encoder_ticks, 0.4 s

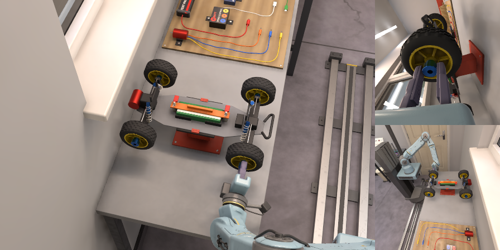R joints -29 56 -37 120 -97 73 63, 487 -187 116, -1 -100 0, 14 0 -99, 23. Torso joints 495. Base. Camera 473 459 1301, 14 -54 -83, -97 -23 -2
1721,2688,1630,3416,941,2884,2766,23,495,0,0,2048

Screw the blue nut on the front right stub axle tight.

1737,2676,1648,3400,932,2901,3212,14,495,0,0,2048
